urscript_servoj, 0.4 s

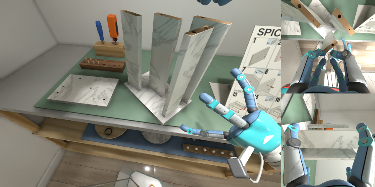R joints -13 22 -28 110 -75 26 133, 351 -80 168, 59 81 -1, 58 -41 71, 126, tips 0 -86 115, 86 0 115, 0 86 115, -86 0 115. L joints 98 23 -75 91 100 -90 -128, 393 -17 356, -1 2 -100, 82 -57 -1, 19, tips 0 16 123, 17 0 123, 0 -16 123, -16 0 123. Torso joints 620. Base. Head 17 48. Camera 151 23 372, 64 20 -74, 30 -95 0
servoj([-0.2277, 0.3786, -0.4863, 1.9283, -1.3168, 0.4456, 2.3204]) # right
rq_move(0) # right
set_thumb([0.000, -0.086, 0.115]) # right
set_index([0.086, 0.000, 0.115]) # right
set_middle([0.000, 0.086, 0.115]) # right
set_ring([-0.086, 0.000, 0.115]) # right
servoj([1.7124, 0.4079, -1.3020, 1.5843, 1.7401, -1.5656, -2.2321]) # left
rq_move(216) # left
set_thumb([0.000, 0.016, 0.123]) # left
set_index([0.017, 0.000, 0.123]) # left
set_middle([0.000, -0.016, 0.123]) # left
set_ring([-0.016, 0.000, 0.123]) # left
set_torso([0.620])
set_base([0.000, 0.000, 0.0000])
set_head([0.3018, 0.8363])

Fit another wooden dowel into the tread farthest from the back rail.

servoj([-0.2305, 0.3773, -0.4876, 1.9303, -1.3173, 0.4450, 2.3175]) # right
set_middle([0.000, 0.087, 0.114]) # right
servoj([1.7128, 0.4107, -1.3016, 1.5920, 1.7397, -1.5654, -2.2270]) # left
set_index([0.016, 0.000, 0.123]) # left
set_base([-0.006, 0.002, -0.0366])
